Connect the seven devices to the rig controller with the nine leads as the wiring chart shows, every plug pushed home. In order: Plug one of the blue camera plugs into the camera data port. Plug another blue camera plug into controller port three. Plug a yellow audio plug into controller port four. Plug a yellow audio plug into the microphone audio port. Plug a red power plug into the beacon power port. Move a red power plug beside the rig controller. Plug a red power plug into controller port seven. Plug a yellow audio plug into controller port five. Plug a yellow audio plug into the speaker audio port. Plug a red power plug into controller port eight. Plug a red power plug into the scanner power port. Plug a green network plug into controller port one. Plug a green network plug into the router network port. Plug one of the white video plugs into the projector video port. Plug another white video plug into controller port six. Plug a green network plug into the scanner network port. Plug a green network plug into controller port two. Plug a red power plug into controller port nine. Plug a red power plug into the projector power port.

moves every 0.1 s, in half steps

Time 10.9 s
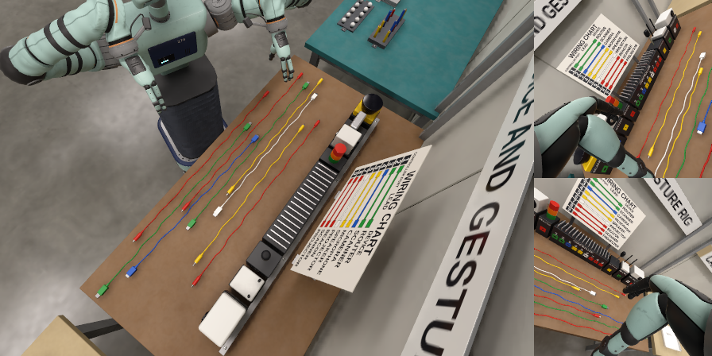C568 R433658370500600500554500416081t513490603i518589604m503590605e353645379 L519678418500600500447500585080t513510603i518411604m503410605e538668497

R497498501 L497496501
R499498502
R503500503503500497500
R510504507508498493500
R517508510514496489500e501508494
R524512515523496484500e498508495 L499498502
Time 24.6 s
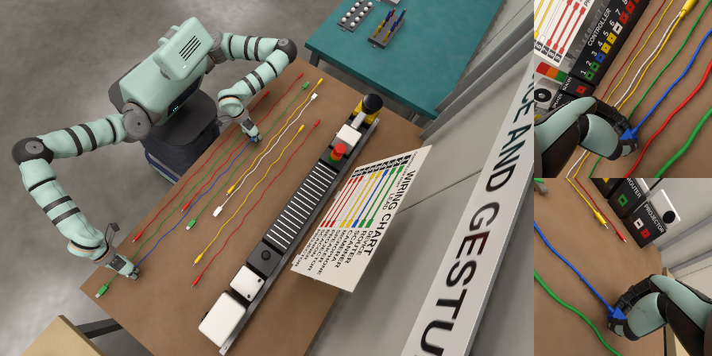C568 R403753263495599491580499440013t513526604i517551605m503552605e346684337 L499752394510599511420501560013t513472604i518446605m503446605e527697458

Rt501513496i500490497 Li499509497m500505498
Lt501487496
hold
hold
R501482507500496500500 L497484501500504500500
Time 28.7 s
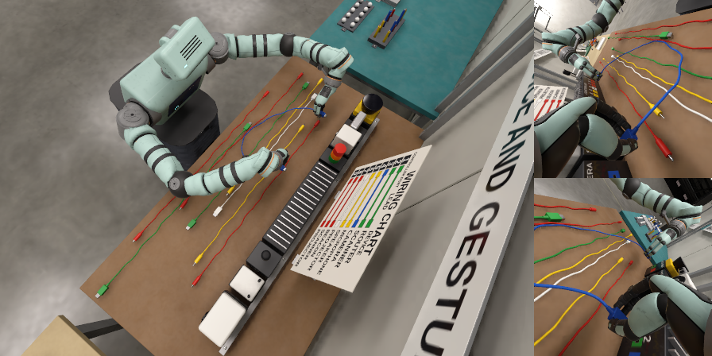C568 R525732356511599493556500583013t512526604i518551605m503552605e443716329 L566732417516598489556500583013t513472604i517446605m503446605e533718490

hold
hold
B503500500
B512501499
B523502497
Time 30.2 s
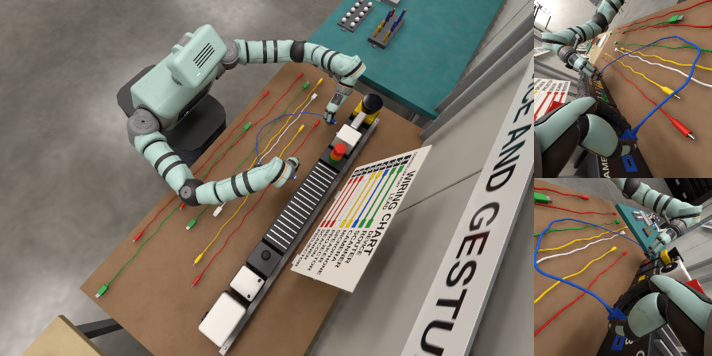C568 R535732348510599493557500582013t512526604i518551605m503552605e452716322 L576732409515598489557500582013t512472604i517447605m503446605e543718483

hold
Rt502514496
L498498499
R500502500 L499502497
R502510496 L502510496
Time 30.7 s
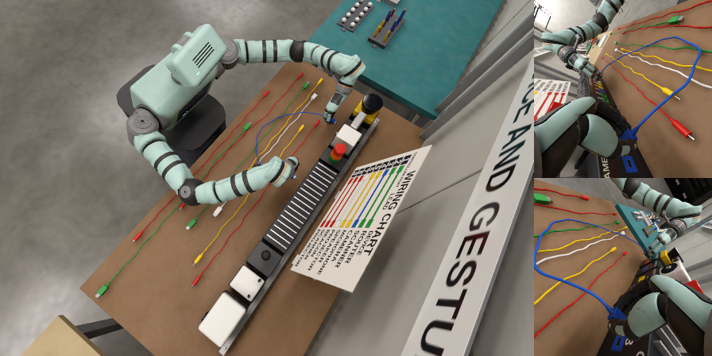C568 R534732349511599493557500582013t512526604i518551605m503552605e452717323 L576732409515598489557500582013t512472604i517447605m503446605e543718483

R507522494503502499500 L507522494
R513534491504504500500 L513534491497500501500
R514538489504504500500 L513538491
R512530492504504500500 L510530492499498502500
R506518496503502499500 L504516495
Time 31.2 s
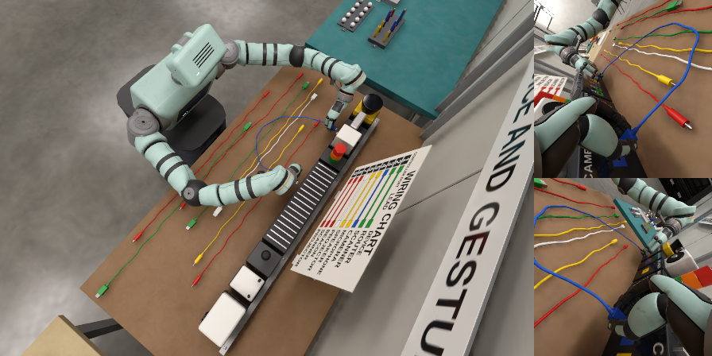C568 R538741346510599496559497580013t512526604i518551605m503552605e453722324 L580741407514598488556502582013t512472604i517447605m503446605e543723481

R498506499 L498504499
R496498500
hold
L498496499
hold
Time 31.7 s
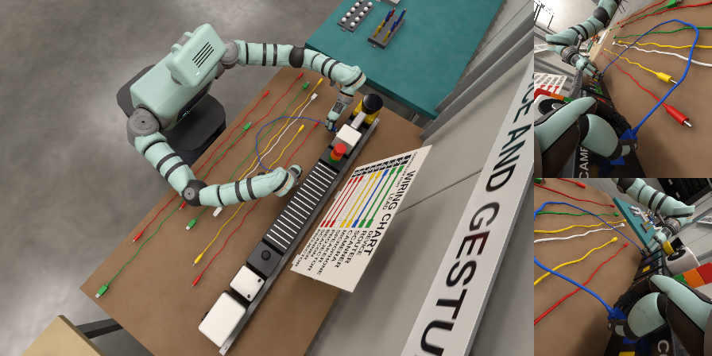C568 R538742346511599496559497580013t512526604i518551605m503552605e453723324 L580742407514598488556502583013t512472604i517447605m503446605e543724480

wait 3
R497496501 L496496500
hold
hold
R498496499 L498496499
R501498498501498498500 L501496498
R502498496t502514496m501496499 L502498496
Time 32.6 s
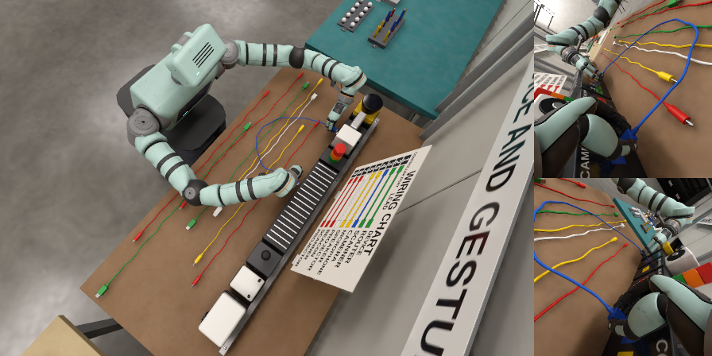C568 R539743346511599497559496581013t512526604i518551605m503552605e454723324 L580742406514598488556502583013t512472604i517447605m503446605e543724480

R502498496 L502498495
R502496496 L503496497
R502496496 L503496497
R501496498
R501498498 L501496498
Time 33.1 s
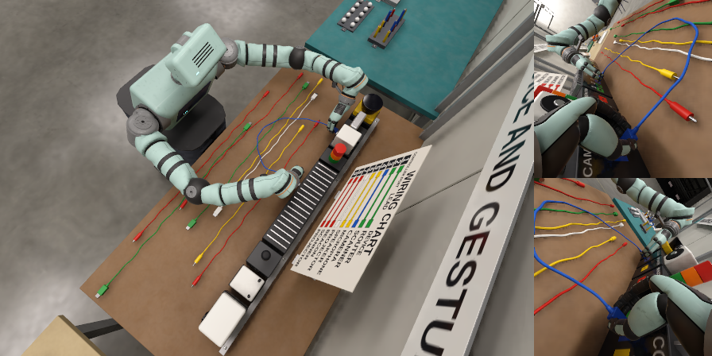C568 R540742345511599497559496581013t513526604i518551605m504552606e455722325 L582742405514598488556502583013t513472604i517447605m503446605e543723478

L501498498
R499498497
hold
hold
R501498494t501518494i499487495m500494498 L503498497t501483494i500511497m500507498
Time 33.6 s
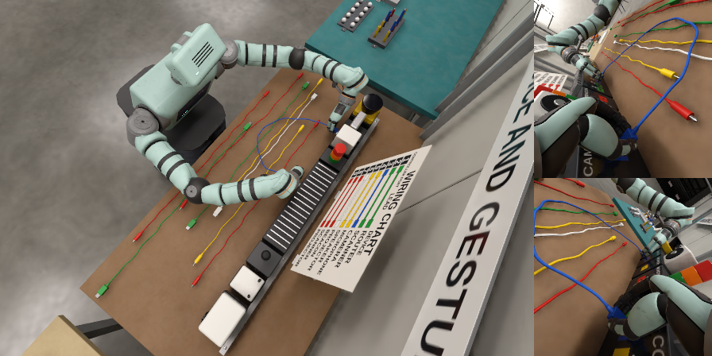C568 R541742345511599497559496581013t513526604i518551605m504552606e455722325 L582742405514598488556502583013t513472604i517447605m503446605e543723477

R504498491t503529486i498479490m500490495 L508498497t503472486i500519492m500511495
R506498487t505537479i498473486m500486494 L512498497t505464479i499525488m501514494
R507500485i497473485 L513500495m501514493
R508500486t504537479m500485493 L513500495t503464479i497525488m501515493
R511502485i497472485 L516502494i497526487
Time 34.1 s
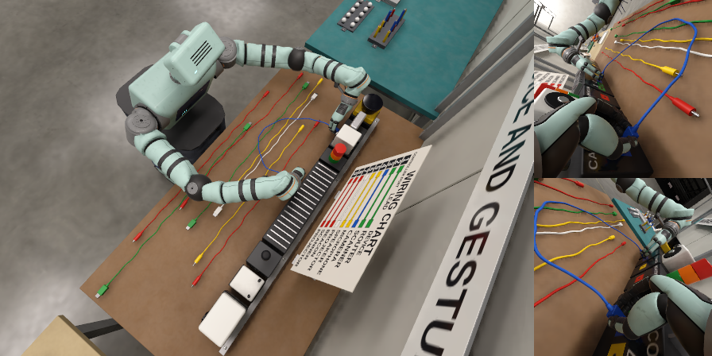C568 R541742344511599497558496581012t515528604i519551605m504552606e457721327 L583742405514598488557502582011t515470604i519446605m504446605e543723474

hold
Ri497473486 Lt504464478i498526488m499514494
hold
hold
hold
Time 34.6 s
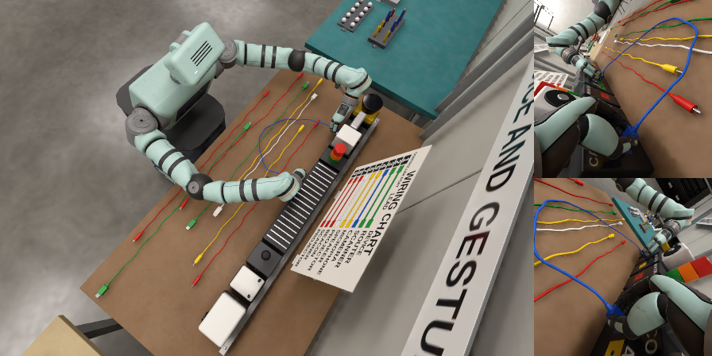C568 R542742343511599497558496581012t516528604i519551606m504552606e457721328 L584742404514598488557502582011t515470604i518446605m503445605e543722473

R499500497t501520492i498485495m500492497 L501500498t501480491i499514495m500508497
R499500502t500501500i499500500m500499500 L496500498t500501500i500501500m501500500
R499500502t500499500i500501500m500501500 L496500498i500499500m500499500
R497498501t500499500i500502500m500502500 L496498498t500501500i500498500m500498500
R492486503500502500500t500499500i500502500m500502500 L492486503i500498500m500498500
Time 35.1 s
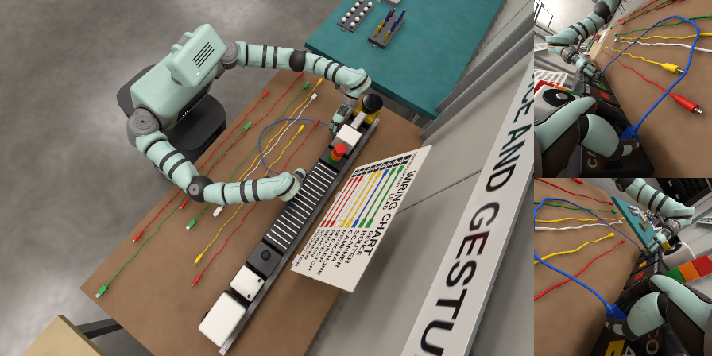C568 R543742343511599497559496581017t516524604i519553606m504554606e457721327 L584742404514598488556502583017t515474604i518444605m503444605e544723474

R487470505498504499500t500501500i500501500m500501500 L488470508499496497500i500499500m500499500
R479456508498510499500t500499499i500502500m500503500 L484456521499490497500t500499499
R467454509496516500500t499499499 L484454539502480496500t500501500i500501500m500502500
R448466507494526499500t498499500m500501500 L490468570501460494500t499503500
R436484506494534499500i499500499m500499499 L495482588502446492500t498504501m500501500
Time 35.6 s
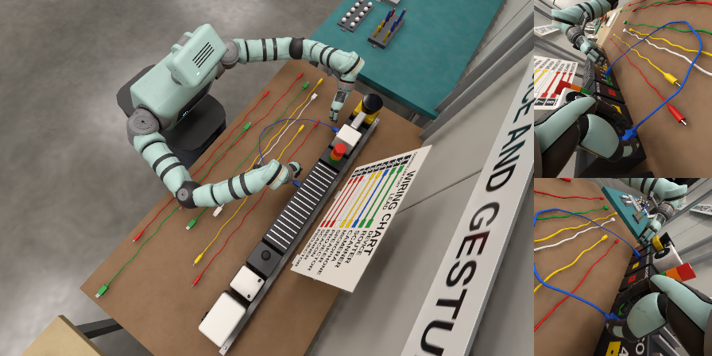C568 R534734345511599490571499570020t515523604i519555606m504556606e450718321 L582734416521597493535499594017t515474604i518444605m504445605e542720488

R454494505496524500500 L496490562500464496500
Rt499500501 L497496521500488500500
Rt499500500 Lt499501500
R501500498502500501500t499500500 L499500497t499500500
hold
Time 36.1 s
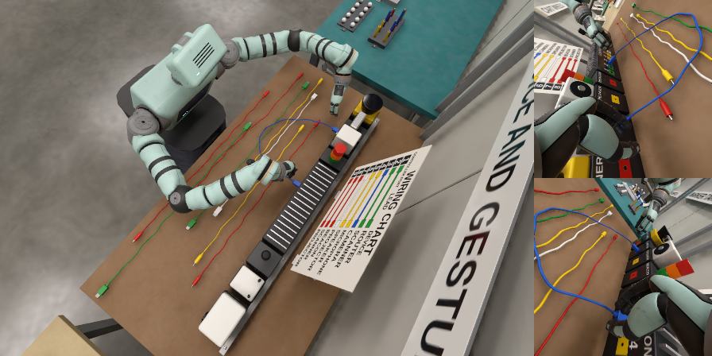C568 R531734345510599489576500565019t513523604i518555605m504555605e445718317 L582734421523597495525499597020t513477605i518445605m504445605e540718498

Lt499503501i499495501m500503498
Lt499514502i498484502m500513488
Lt500525500i496474500m501519472
Lt500528498i495473497m502513468
Lt501521497m501505475
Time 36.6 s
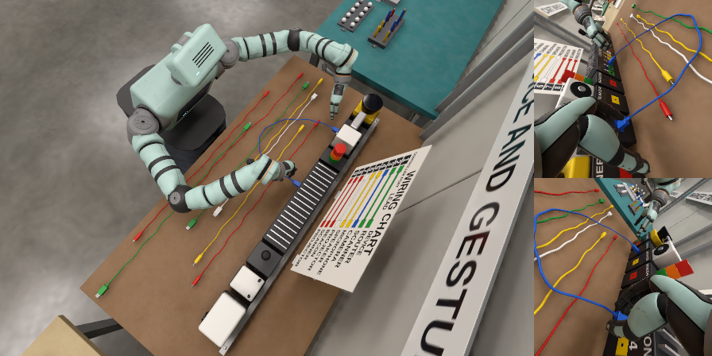C568 R530733345510599489576500565019t513523604i518555605m504555605e445718317 L582733421523597495525499597051t512503605i514416605m505463574e540718498

Lm501501486
Lm500502494
Li500499500m500500495
hold
Rt499496501i499505502m500497498 Lt500501500
